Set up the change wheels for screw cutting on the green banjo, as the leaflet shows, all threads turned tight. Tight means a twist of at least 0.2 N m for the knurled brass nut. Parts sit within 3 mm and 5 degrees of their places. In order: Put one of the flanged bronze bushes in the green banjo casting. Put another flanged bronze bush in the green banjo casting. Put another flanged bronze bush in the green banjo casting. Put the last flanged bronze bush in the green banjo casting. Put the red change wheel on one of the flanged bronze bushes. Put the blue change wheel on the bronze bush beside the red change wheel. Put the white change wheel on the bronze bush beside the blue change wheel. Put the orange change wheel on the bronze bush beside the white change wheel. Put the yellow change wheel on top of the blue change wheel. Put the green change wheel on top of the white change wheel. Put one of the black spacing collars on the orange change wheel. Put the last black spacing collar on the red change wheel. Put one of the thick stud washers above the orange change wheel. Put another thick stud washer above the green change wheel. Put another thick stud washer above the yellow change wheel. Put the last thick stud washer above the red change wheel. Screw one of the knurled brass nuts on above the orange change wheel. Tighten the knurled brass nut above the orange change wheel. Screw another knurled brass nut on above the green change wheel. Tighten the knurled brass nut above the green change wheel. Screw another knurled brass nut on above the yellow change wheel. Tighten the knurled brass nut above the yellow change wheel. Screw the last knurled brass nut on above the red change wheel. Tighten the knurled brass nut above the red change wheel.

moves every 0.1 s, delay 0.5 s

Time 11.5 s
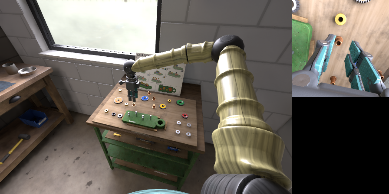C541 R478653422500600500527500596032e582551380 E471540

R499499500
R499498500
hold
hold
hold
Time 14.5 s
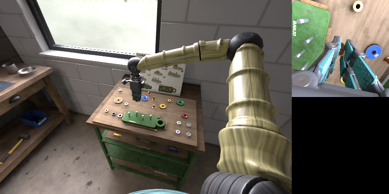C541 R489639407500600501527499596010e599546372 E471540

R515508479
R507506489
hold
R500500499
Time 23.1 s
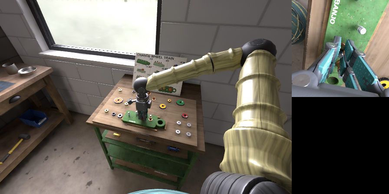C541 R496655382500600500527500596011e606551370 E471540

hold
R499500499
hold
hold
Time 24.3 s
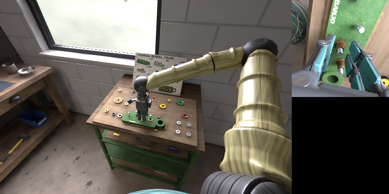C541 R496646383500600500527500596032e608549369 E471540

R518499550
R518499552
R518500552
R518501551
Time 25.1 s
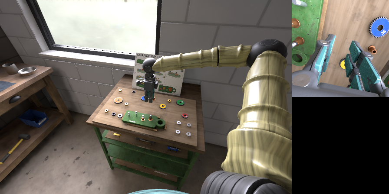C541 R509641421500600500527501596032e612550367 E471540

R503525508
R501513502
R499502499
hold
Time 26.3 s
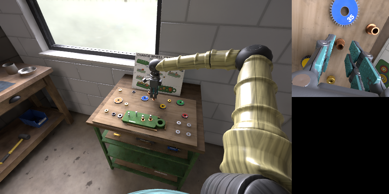C541 R516656438500600500527500596032e606556371 E471540

hold
hold
R499500500500500500468
hold
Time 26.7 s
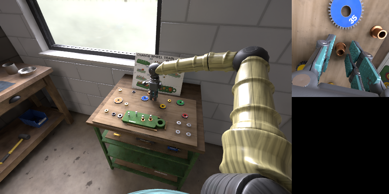C541 R516660438500600500527500596032e605558372 E471540

hold
R500499499
R500494499
R500485499
R498473498
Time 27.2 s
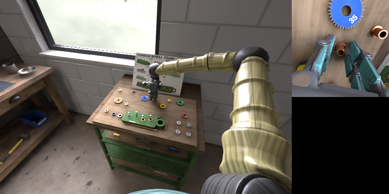C541 R515660438500600500527500596018e605558372 E471540

R497463496
R494461490
R488467482
R482477472
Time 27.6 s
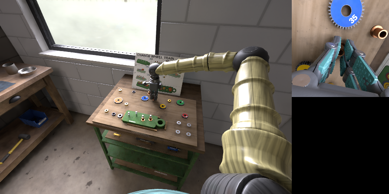C541 R516658438500600500527500596011e606557371 E471540

R476488463
R472495458
R471498456e493497503
R471499455
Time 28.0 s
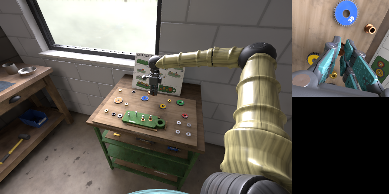C541 R513642434500600501527499596011e609551369 E471540

R472501456
R472500457
R473500459
R478503466
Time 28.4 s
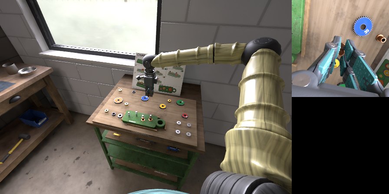C541 R501639416500600501527499596011e607548369 E471540

R485509476
R491510486
hold
hold
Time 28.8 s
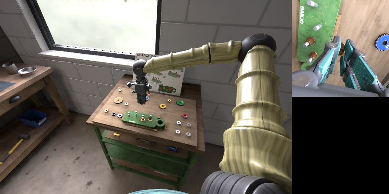C541 R489639397500600501527499596011e601544371 E471540

hold
hold
R499504500
R500507500
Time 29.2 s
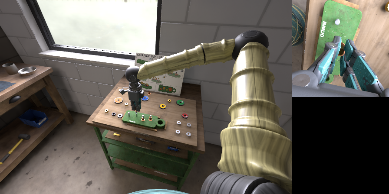C541 R485642390500600500527500596011e597544373 E471540

R500509499
R500511499
R499517500
R499521500
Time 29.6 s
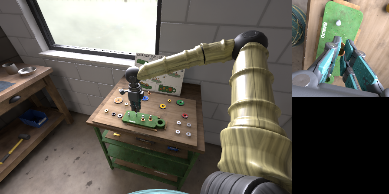C541 R485642390500600500527500596011e597544373 E471540

R500520499
R500515499e499510503
R500507500
hold
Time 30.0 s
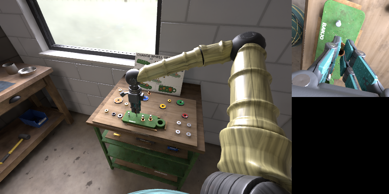C541 R485647390500600500527500596011e595546374 E471540

hold
R499501499500500500521
hold
R500501500
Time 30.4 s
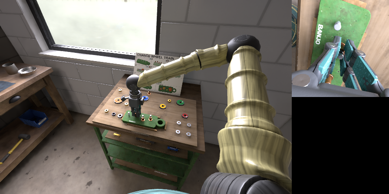C541 R485655390500600500527500596011e594549375 E471540

hold
R500493500
R500482499
R500473501
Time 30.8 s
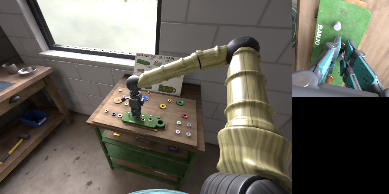C541 R485655390500600500527500596021e594549375 E471540

R501469505
R504473515
R509485527
R513494539
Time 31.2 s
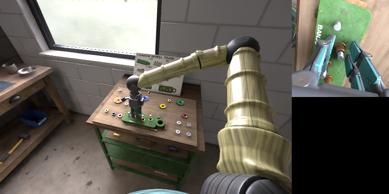C541 R485652390500600500527500596032e595548374 E471540

R515499546
R516500551
R516500551
R516499550
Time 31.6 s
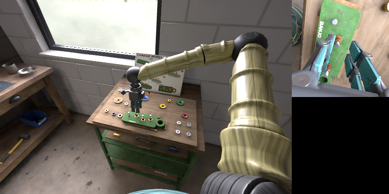C541 R487642395500600501527500596032e599545372 E471540

R516499550e496508504
R517500551
R517502551
R515506547
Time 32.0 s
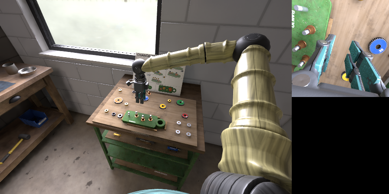C541 R494641416500600500527501596032e599547372 E471540

R513515540
R509523530
R505529517
R502524507
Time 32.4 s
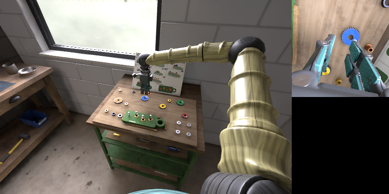C541 R501641438500600499527501596032e596550375 E471540

R500511501
hold
R499499498
R499500499500500500500
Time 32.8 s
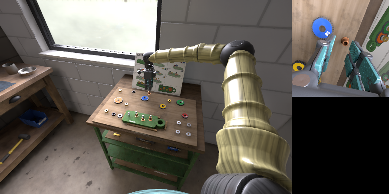C541 R506649454500600499527501596032e591555378 E471540

R499504500
R499510499
R499514498
R500514499
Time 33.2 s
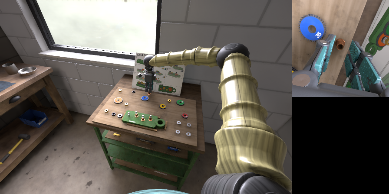C541 R507653456500600500527500596032e590557378 E471540

R500510500
R500504499
hold
hold
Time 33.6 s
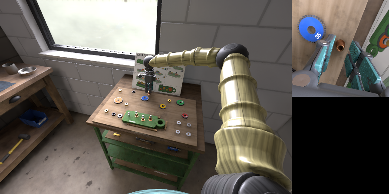C541 R507657455500600500527500596032e590558379 E471540

hold
R499500500500500500468
hold
hold
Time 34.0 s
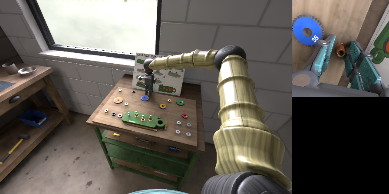C541 R507660455500600500527500596032e589559379 E471540

hold
hold
hold
R500493499
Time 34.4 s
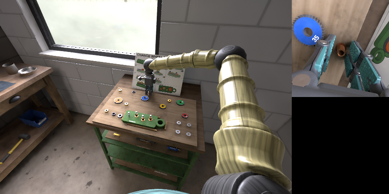C541 R507660455500600500527500596011e589559379 E471540

R500483499
R499471498
R497462495
R492460486
R487467475
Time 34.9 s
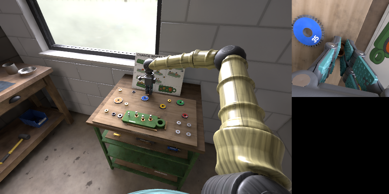C541 R507660455500600500527500596011e590559379 E471540

R482479465
R477490456
R475498451
R475500451e500496499
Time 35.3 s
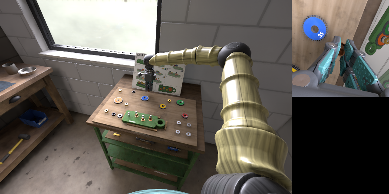C541 R506647454500600500527500596011e592552377 E471540

R474499450e499498500
R474500450e495496501
R475500451
R475500451
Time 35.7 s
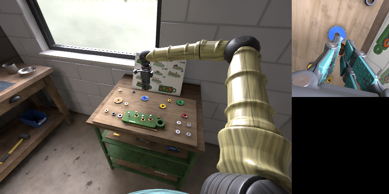C541 R498639437500600501527499596011e595547375 E471540

R475500451
R475500454
R479503461
R485509472
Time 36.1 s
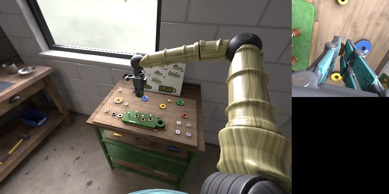C541 R485639413500600501527499596011e593545374 E471540

R492510484
R497505494
hold
hold
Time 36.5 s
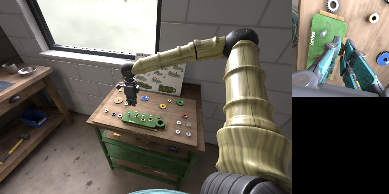C541 R475640393500600501527499596011e587541376 E471540

hold
R500504499
R500508499
R500509500
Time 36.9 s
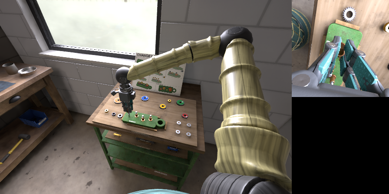C541 R473643389500600500527500596011e585542377 E471540

R500511500
R500516500
R499521500
R499520500
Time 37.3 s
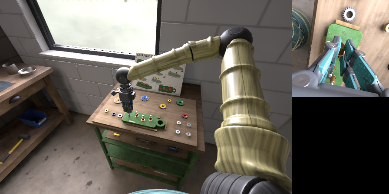C541 R473644389500600500527500596011e584542377 E471540

R500515500
R500507499
hold
hold
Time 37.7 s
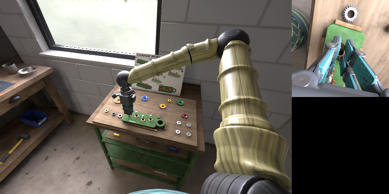C541 R473650389500600500527500596011e582545378 E471540

R499502500500500500540
R499502500500500500540
R500501500500500500540
R500499499500500500521
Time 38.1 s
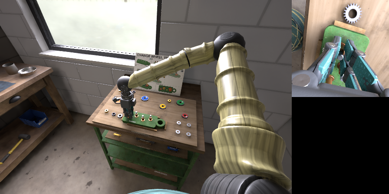C541 R473655389500600500527500596011e582546379 E471540

hold
hold
R500494500e503501499
R500482500e506496497
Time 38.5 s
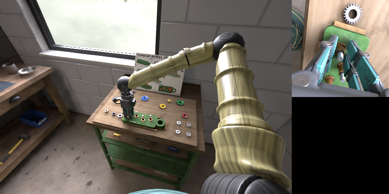C541 R473656389500600500527500596048e581547379 E471540

R502472500
R505467500
R515474500
R528485501
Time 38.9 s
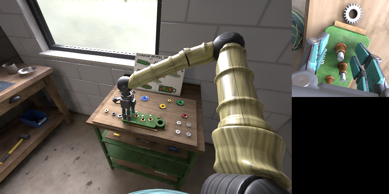C541 R473655389500600500527500596055e582547379 E471540

R541494502
R549498503
R553499503
R554500502e552520475
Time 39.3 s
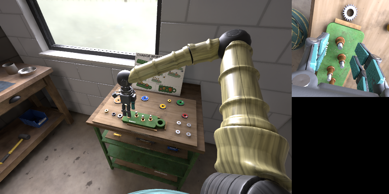C541 R477642389500600500527500596055e589542376 E471540

R554500503e552523472
R554501503e549524470
R554500503e548526467
R554499503e545529465
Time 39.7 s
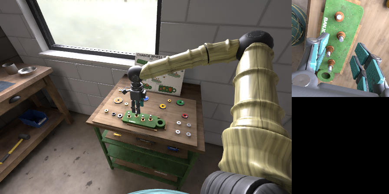C541 R494641390499600500527500596055e609546367 E471540

R554500503e543533463
R554500503
R555500503
R554501503
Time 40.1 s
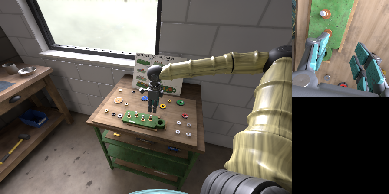C541 R518641392499600500527500596055e632557353 E471540

R550506503
R543515503
R532523502
R520529501
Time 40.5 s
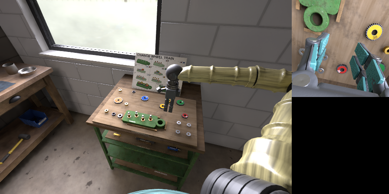C541 R542641393499600500527500596055e651574336 E471540

R509525501
R502512500
hold
hold
